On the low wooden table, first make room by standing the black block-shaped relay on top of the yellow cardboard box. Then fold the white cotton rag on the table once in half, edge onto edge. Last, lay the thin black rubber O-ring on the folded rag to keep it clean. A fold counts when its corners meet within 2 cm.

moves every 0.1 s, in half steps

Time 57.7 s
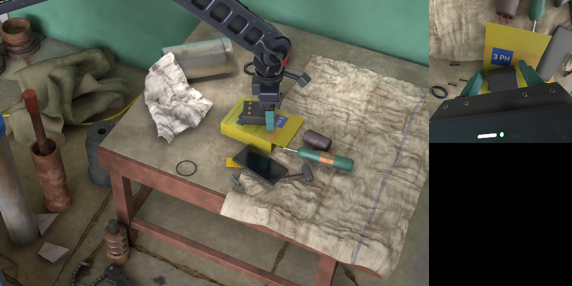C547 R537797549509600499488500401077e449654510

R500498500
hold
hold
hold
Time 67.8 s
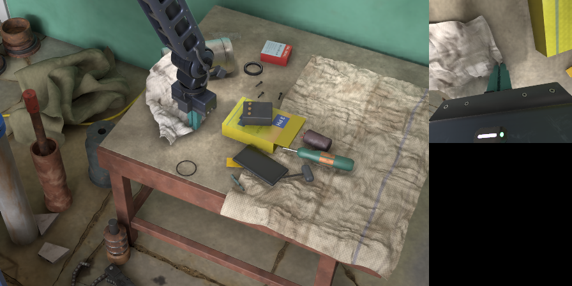C547 R488809552500600500577500437002e445638514

R499486498
R496470501
R492456503
R487450502
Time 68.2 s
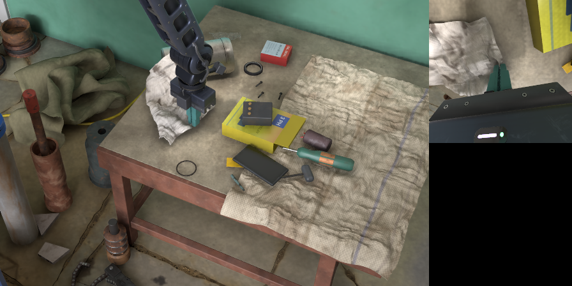C547 R487804552501600500577500437002e445634514

R483454500
R487468499
R493484500
hold
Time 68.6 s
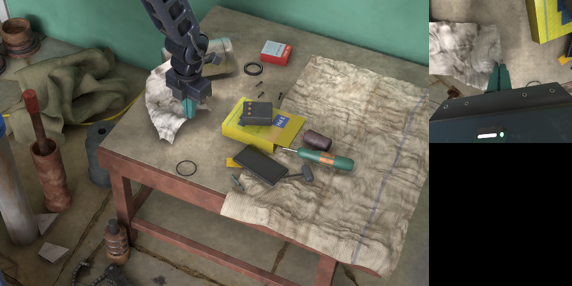C547 R485798552501600500577500437002e443627515

hold
hold
R478496501500496500500
R455492502500492500500
R427486505500488500500
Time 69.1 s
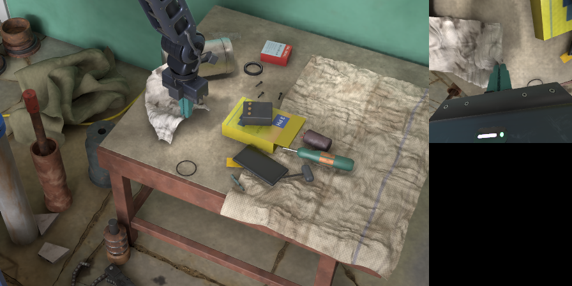C547 R481797552500600500579500438002e442625516

R413482502498486501500
R405480503498486501500
R402480503498486501500
R403480505500484500500
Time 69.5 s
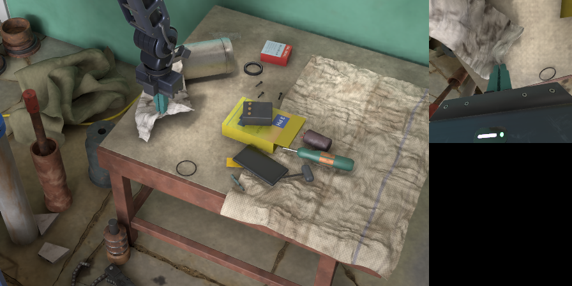C547 R465794553500600500584500446002e435618521

R409482503500484500500
R441492495501484502500
R481502487501484502500
R532514480500488500500
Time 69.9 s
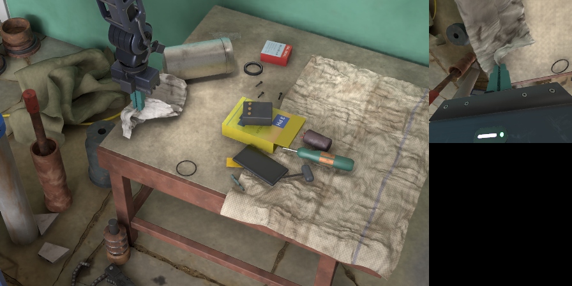C547 R453792552500600500589500454002e431613524

R567520477
R590526478500498500500
R596526477500498500500
R594526478
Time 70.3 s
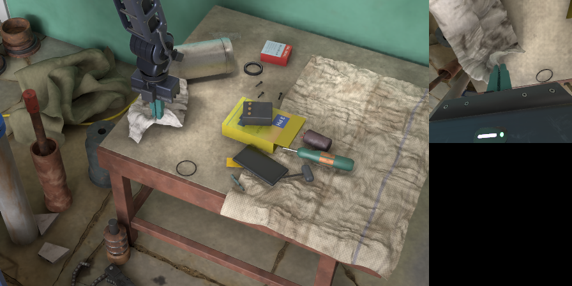C547 R467797548500600500590500457002e440620517

R593524479500498500500
R591526483500498500500
R587526488
R577524495500496500500
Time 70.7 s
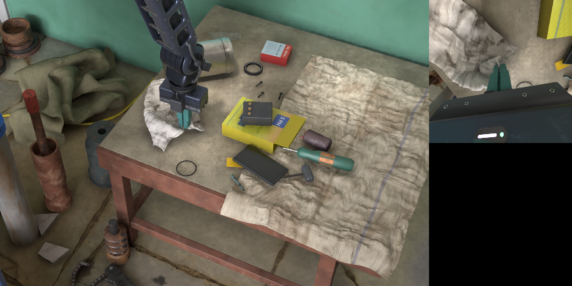C547 R484801545500600500591500459002e448628509

R564522504
R547520511
R535516515502498499500
R521510509
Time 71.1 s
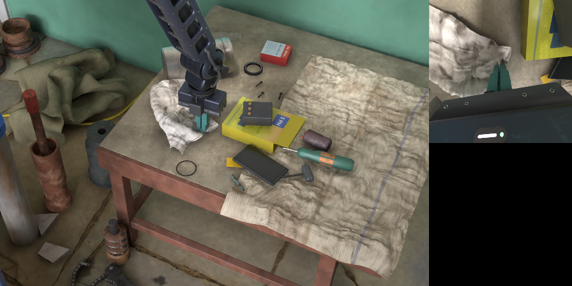C547 R494805546499600500592500460002e452636505

hold
hold
hold
R498500501500500500522
hold
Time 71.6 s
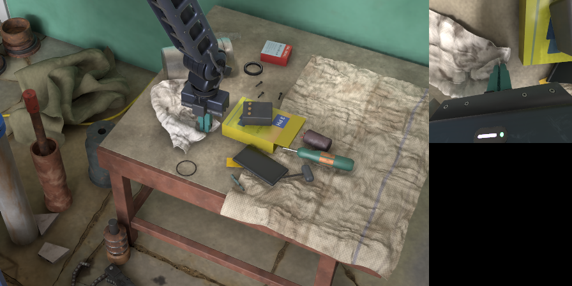C547 R495806547500600500592500460002e452637505

hold
hold
hold
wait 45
R500496500
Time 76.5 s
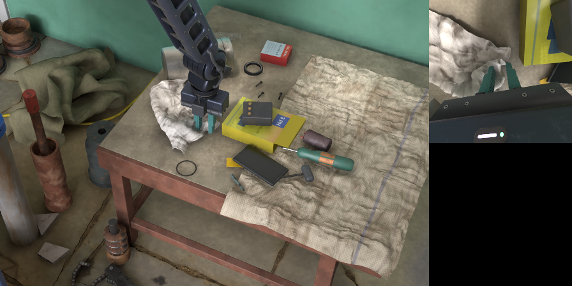C547 R495806547500600500592500460024e452637505

R500482500
R500464500
R498438497
R494418492
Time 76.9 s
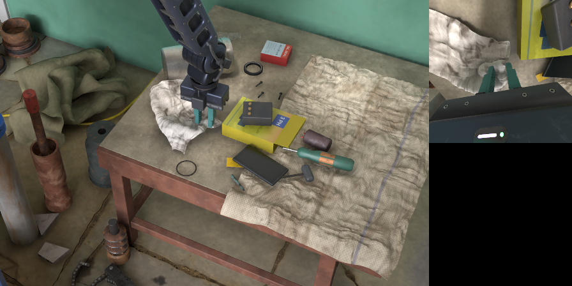C547 R495798547500600500592500460024e452631505

R486400480
R477396467
R470402460
R468414459
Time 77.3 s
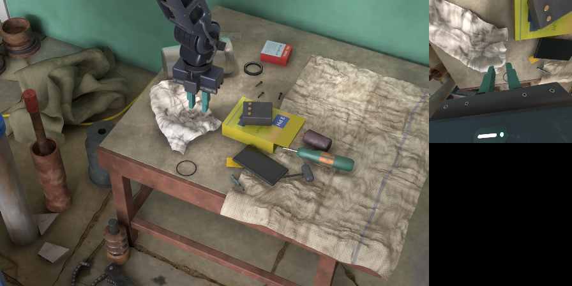C547 R490780541500600501592500460024e449612501

R472428464
R478442469
R486466480
hold
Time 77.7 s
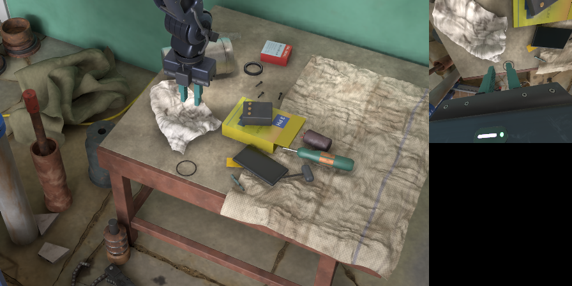C547 R486771536500600501592500460024e447599498

R499498498
hold
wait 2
R489506512500490500500
R478514525500482500504
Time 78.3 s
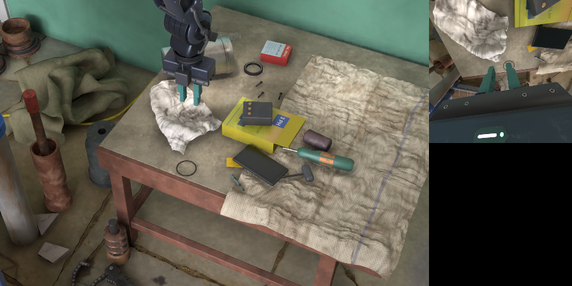C547 R486771537500600500593500464024e447599498

R464522540500472500500
R459528546499466498507
R450532554500458500500
R448536558500456500503
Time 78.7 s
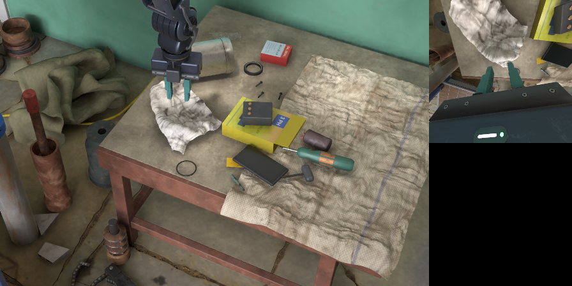C547 R478776546500600500599500486034e445603504

R448536558500456500500
R447540560500456500500
R450544557500458500500
R453548555500462500504
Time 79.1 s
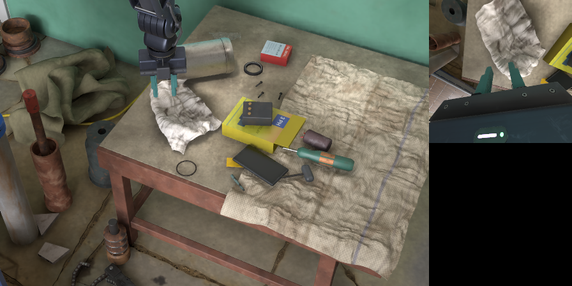C547 R468784557500600500599500513038e442610511

R458556549500470500500
R468558542500476500500
R478558528500486500500
R490548517
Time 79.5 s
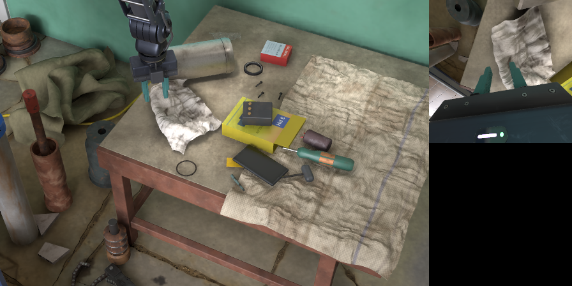C547 R463795564500600499596501527038e440621517

R496530508502498499500
hold
hold
hold
R500516500
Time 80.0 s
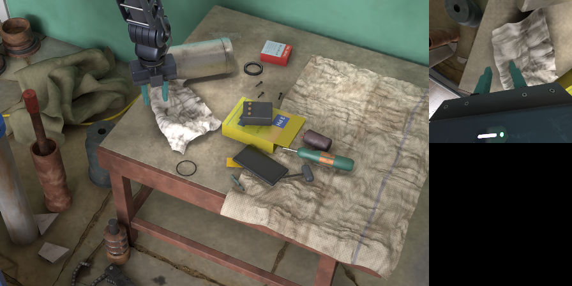C547 R463797564500600500596500527038e439624519

R500532500
R500544500
R500542500
R500536500
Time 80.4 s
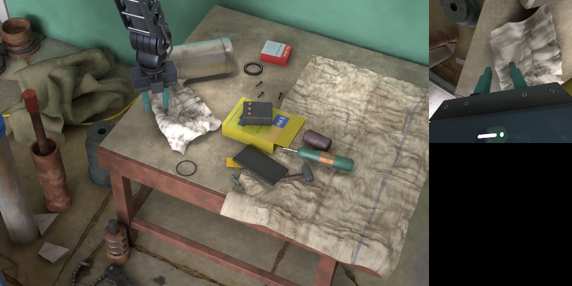C547 R463804564500600500596500527038e440630520

R499528498
R500516500
R500506500
hold
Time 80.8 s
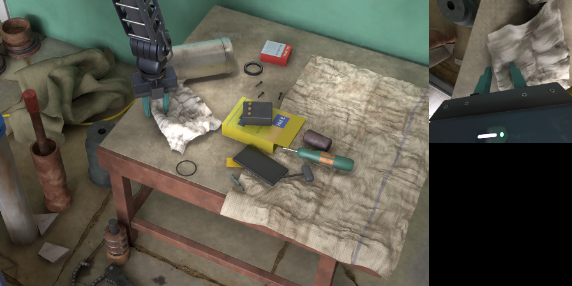C547 R462808564500600500596500527038e440634520

R500500500500500500492
hold
hold
hold
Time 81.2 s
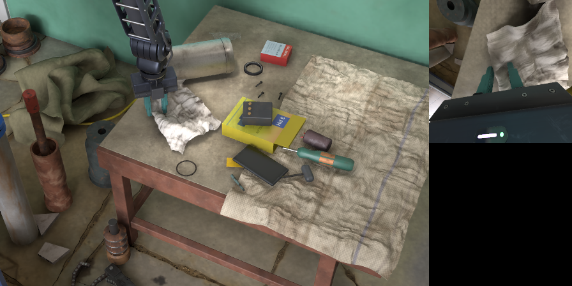C547 R463808564500600500596500527030e440634520

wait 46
R500498500500500500490
R500498500500500500490
R500498500500500500490
R500500500
hold
R500500500500500500495
hold
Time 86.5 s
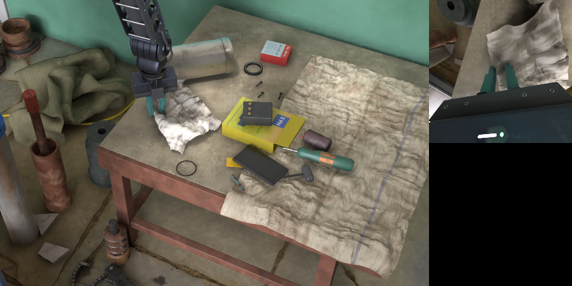C547 R463808564500600500596500527020e440634520

hold
hold
hold
R500500500500500500492
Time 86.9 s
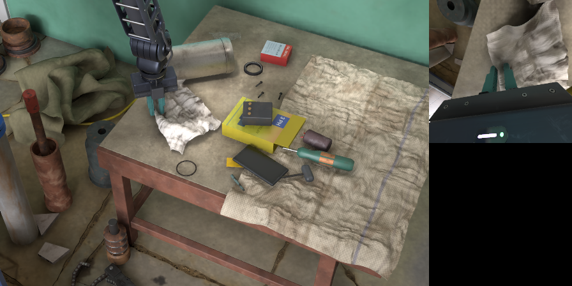C547 R463808564500600500596500527007e440634520

R500500500500500500492
R500500500500500500495
hold
hold
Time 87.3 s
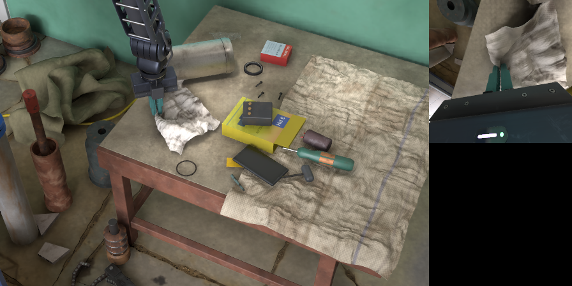C547 R463808564500600500596500527005e440634520

hold
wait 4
R500498500
R499490498
R497480500
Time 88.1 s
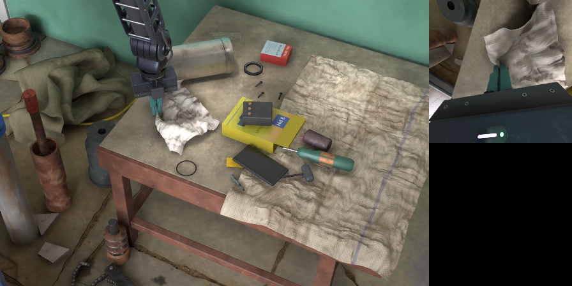C547 R462807564500600500596500527002e440633520

R492466499
R487454499
R479448495
R474450494
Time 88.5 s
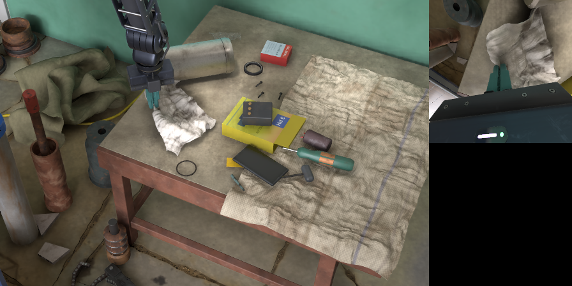C547 R460800564500600500596500527002e438626520

R479466495
R489484498
hold
hold
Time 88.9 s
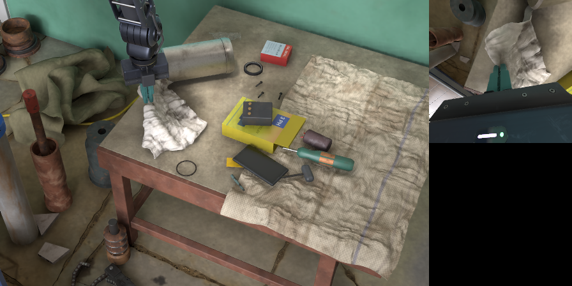C547 R458796563500600500596500527002e437621520

hold
hold
R478498496500506500500
R453496492500512500500
R426496489500518500500
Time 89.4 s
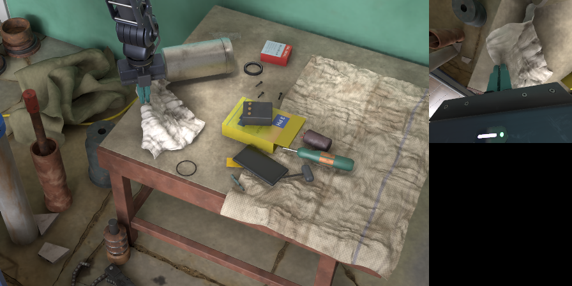C547 R454795563500600500597500524002e435620522

R419496486500520500500
R412504486500522500500
R418514484498522501500
R441534485498518501500
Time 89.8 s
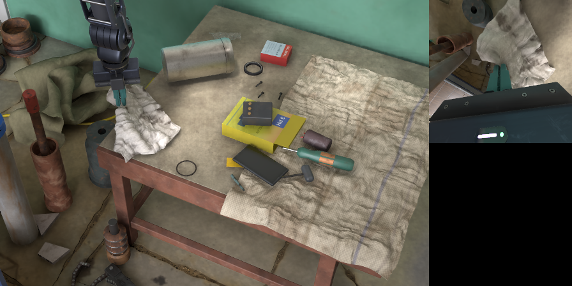C547 R439796560500600500599500511002e425616530

R466546487498514501500
R489550491500510500500
R498542494
R502526496
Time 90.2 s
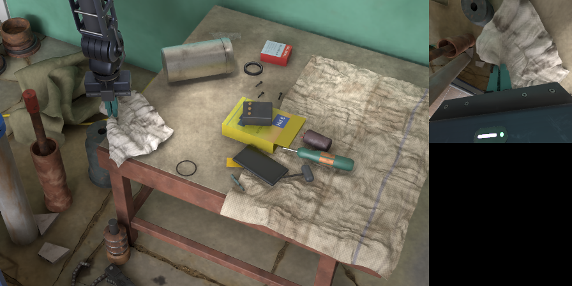C547 R434804558500600500600500504002e423623534

hold
R501500502
hold
hold
R504476502500506500500
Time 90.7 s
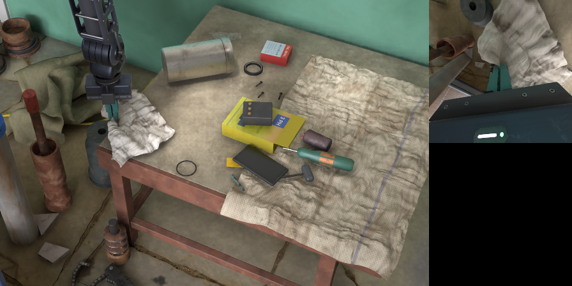C547 R435806558500600500600500504002e423625534

R507452503500510500500
R512426504500514500500
R512418504500514500500
R515412504500516500500
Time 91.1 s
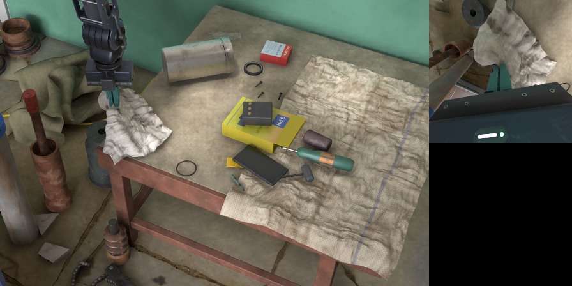C547 R437793559500600500600500495002e422614532

R515414504500516500500
R516414506500518500500
R516414506500518500500
R519412506500520500500
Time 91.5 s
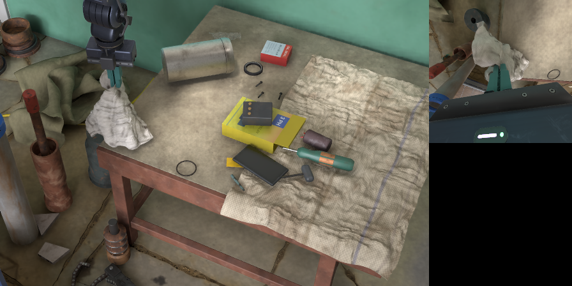C547 R440777560500600500599500484002e421600527

R519414506498520501500
R518420505498518501500
R516428506500516500500
R513440505500514500500
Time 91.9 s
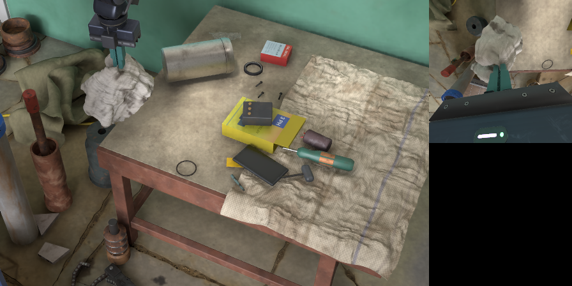C547 R443762561500600500596500473002e419588522

R510454503500510500500
R507472503500506500500
hold
hold
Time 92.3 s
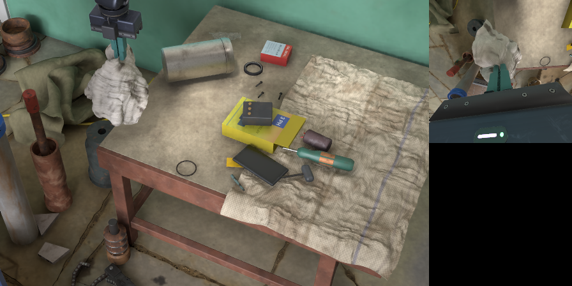C547 R444758561500600500595500469002e418583520

hold
hold
hold
hold
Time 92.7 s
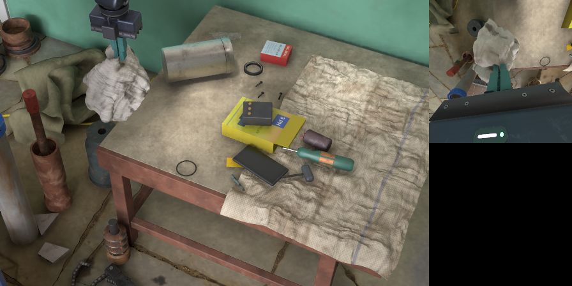C547 R444758561500600500595500469002e418583520

hold
hold
hold
hold
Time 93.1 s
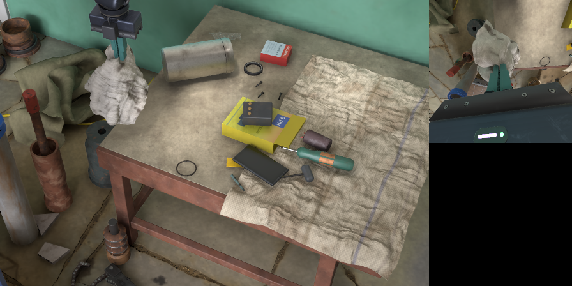C547 R444758561500600500595500469002e418583520

hold
hold
hold
hold
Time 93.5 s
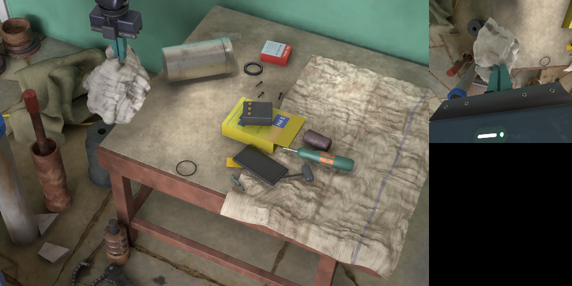C547 R444758561500600500595500469002e418583520

hold
hold
hold
hold
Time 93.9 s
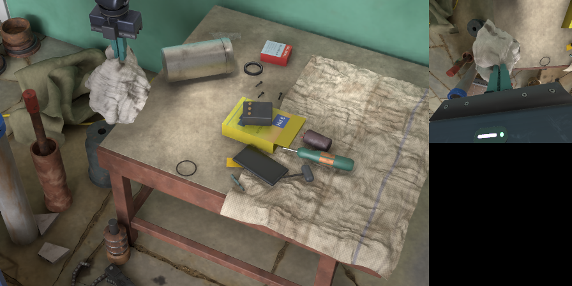C547 R444758561500600500595500469002e418583520

hold
hold
hold
hold
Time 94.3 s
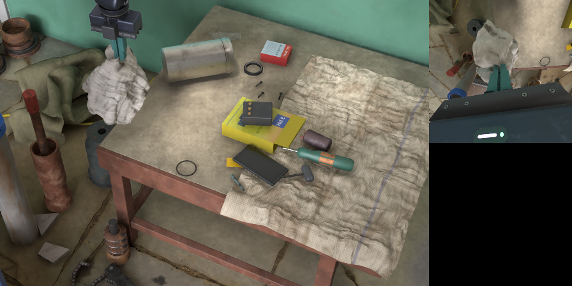C547 R444758561500600500595500469002e418583520

hold
hold
hold
hold
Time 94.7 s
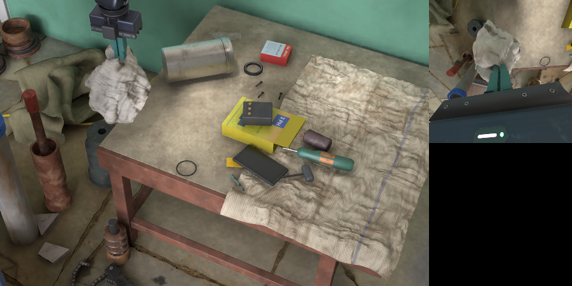C547 R444758561500600500595500469002e418583520

hold
hold
hold
hold
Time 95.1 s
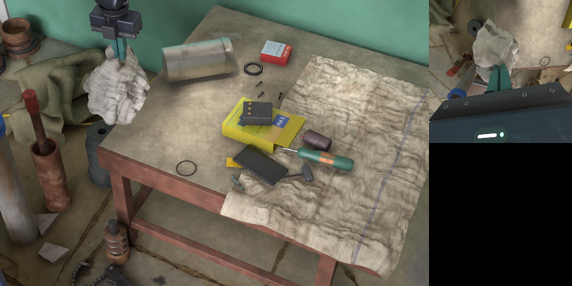C547 R444758561500600500595500469002e418583520

hold
hold
hold
hold
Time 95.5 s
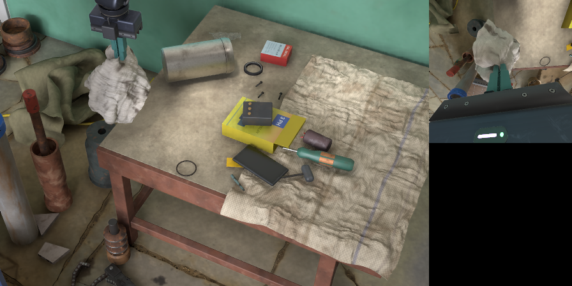C547 R444758561500600500595500469002e418583520

hold
hold
hold
hold
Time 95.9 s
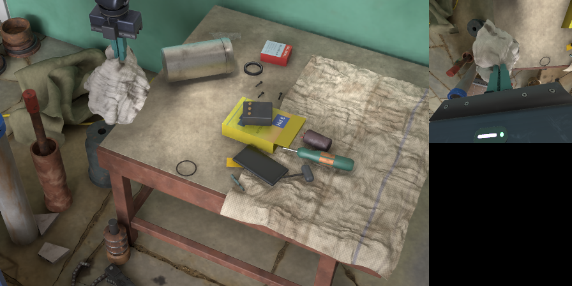C547 R444758561500600500595500469002e418583520

R478496511500506500500
R456494524500512500500
R430492537500516500500
R422494542500518500500
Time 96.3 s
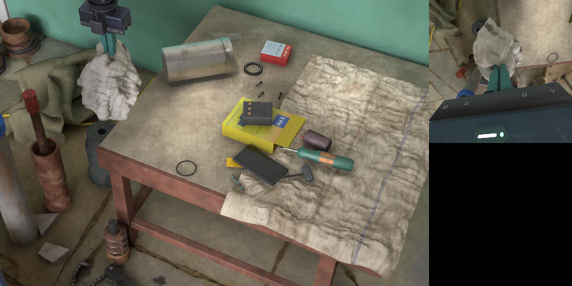C547 R436757566500600500593500462002e413582524

R416500544500516500500
R418512543500512500500
R429538535
R444560525
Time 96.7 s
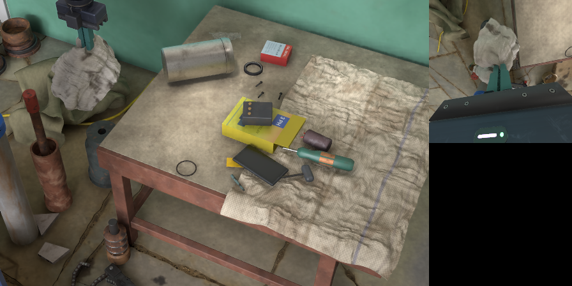C547 R421761573500600500590500456002e401584532

R469580512
R488588501
R510590490502500503500
R525584480504500509500
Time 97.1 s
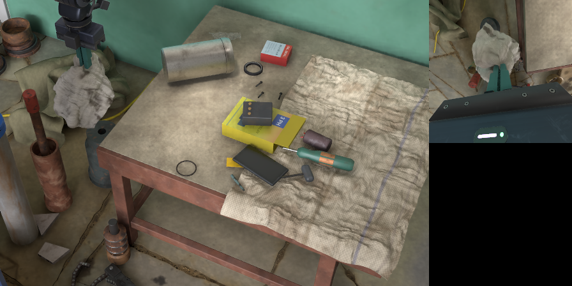C547 R420777573499600500590501456002e402597538

R548566471509500516500
R561546462511500522500e652554413
R572530459513502525500e662546389
R572524457514502527500
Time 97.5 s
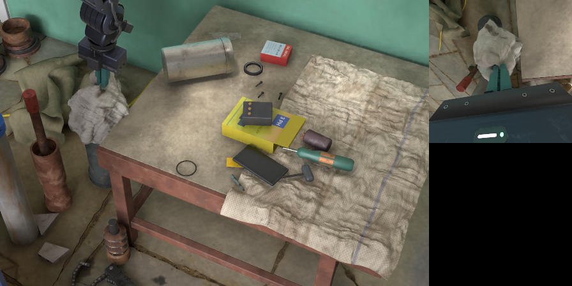C547 R431785566486599507589516456002e427608526

R578520458516500526500
R578518458513500525500
R580518461512500524500
R578518462511500522500
